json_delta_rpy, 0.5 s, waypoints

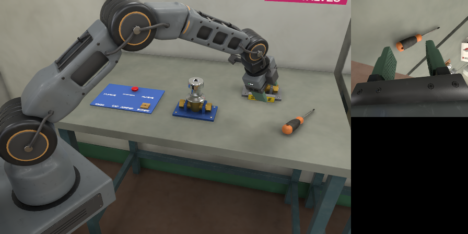R 679 -232 959, 49 -11 -87, 87 5 49, 54. Base. Camera -95 -588 1430, 59 57 -57, 68 -73 -2

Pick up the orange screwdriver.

{"arm": {"position": {"x": 15.1, "y": -38.3, "z": -4.8}, "rotation": {"roll": 26.1, "pitch": -2.0, "yaw": -34.9}}, "base": {"forward": 0.1, "left": 0.0, "turn_left": 0.0}}
